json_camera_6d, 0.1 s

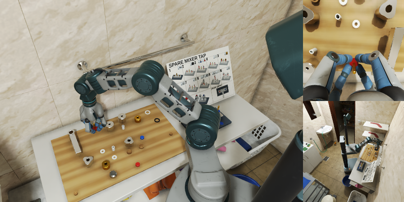R -269 127 1110, -2 74 67, -96 -19 19, 18, tips 0 -17 157, 19 0 157, 0 20 157, -18 0 156. Base. Camera 916, 2 -74 -67
{"arm": {"position": [-0.269, 0.127, 1.110], "rotation": [-0.268, 0.640, -0.720, -0.963, -0.191, 0.188], "gripper": 0.018, "thumb": [0.000, -0.017, 0.157], "index": [0.019, 0.000, 0.157], "middle": [0.000, 0.020, 0.157], "ring": [-0.018, 0.000, 0.156]}, "base": [0.000, 0.000, 0.000]}

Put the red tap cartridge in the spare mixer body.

{"arm": {"position": [-0.248, 0.124, 1.111], "rotation": [-0.268, 0.640, -0.720, -0.963, -0.191, 0.188], "gripper": 0.003, "thumb": [0.000, -0.005, 0.151], "index": [0.002, 0.000, 0.148], "middle": [0.000, 0.002, 0.148], "ring": [-0.003, 0.000, 0.148]}, "base": [0.000, 0.000, 0.000]}
